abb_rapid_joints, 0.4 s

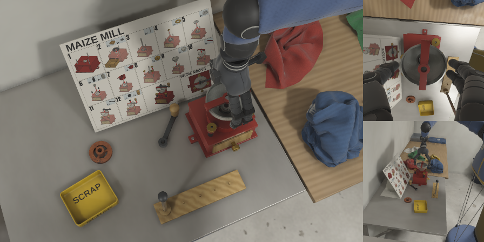R joints 113 49 -123 123 -69 5 -12, 628 -279 200, 0 1 -100, -99 11 0, 121, tips 0 -72 177, 15 71 178, -15 71 178. Torso joints 768. Base. Camera 249 66 1213, 35 -19 -92, -50 -86 -1
MoveAbsJ [113.2,48.6,-123.1,123.3,-68.7,4.6,-12.4], vmax, fine, tool0;
g_MoveTo 120.6;
Set_thumb [0.0,-72.3,176.5];
Set_index [15.2,70.8,178.2];
Set_middle [-15.2,70.7,178.2];
Set_torso [767.9];
Set_base [0.0,0.0,0.0];

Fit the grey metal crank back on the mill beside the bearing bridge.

MoveAbsJ [115.6,49.1,-121.5,124.0,-70.9,7.4,-12.0], vmax, fine, tool0;
g_MoveTo 121.0;
Set_thumb [0.0,-72.2,176.6];
Set_index [15.2,71.2,178.1];
Set_middle [-15.2,71.1,178.2];
